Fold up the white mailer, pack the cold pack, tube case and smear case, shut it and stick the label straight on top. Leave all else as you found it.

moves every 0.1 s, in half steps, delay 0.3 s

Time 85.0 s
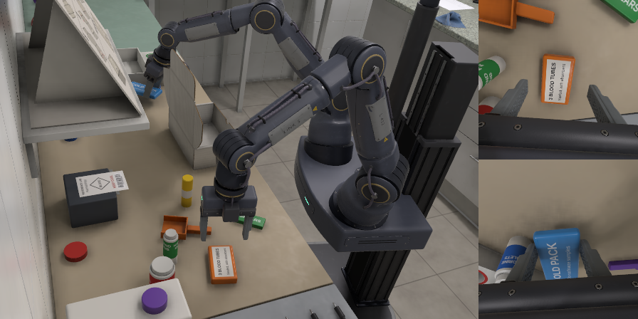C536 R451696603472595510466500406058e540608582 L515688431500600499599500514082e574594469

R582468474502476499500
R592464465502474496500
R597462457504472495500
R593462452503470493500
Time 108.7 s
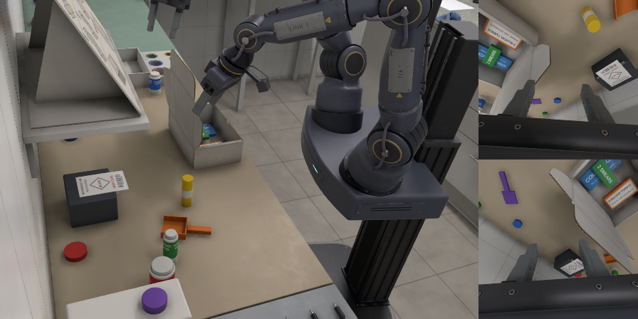C536 R461627556483596476596512476056e549571582 L495646493461590518444492418063e587560462

R478496438502460511500 L480498384505550518500
R477496436501460512497 L484498386504550521496e481528443
R478496438499458510500 L488496385503550522500e479532447
R479496444500462507500 L491496393502546521500e476536449
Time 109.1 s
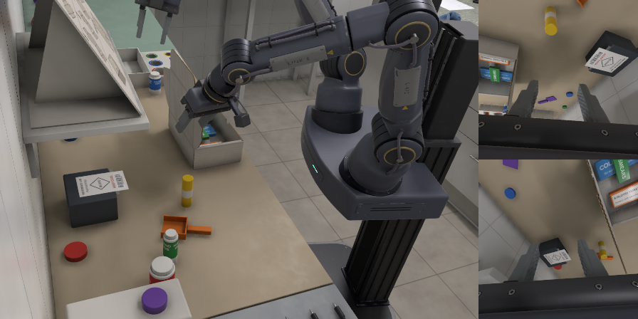C536 R456626543484595472598518506053e542576577 L489646469462585536419488443054e584565447

R486498464499476506500 L496498428501530516500
R497498488499490503500 L501498476
hold
hold
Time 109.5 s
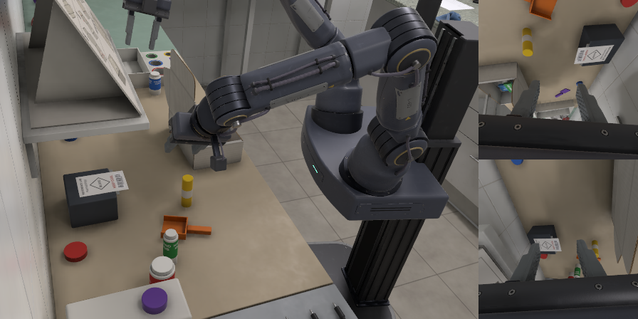C536 R451626531487594468592523530050e534584571 L487646448463579549408476469050e581571437

hold
hold
L501500502
R502500503 L501500504
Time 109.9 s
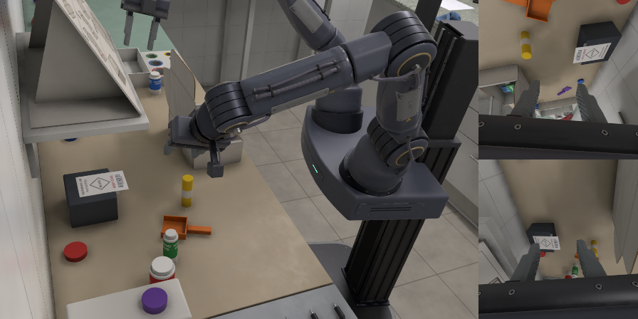C536 R451626532487594468592524531050e534584571 L487645448463579549408476469050e581571437

hold
hold
hold
hold
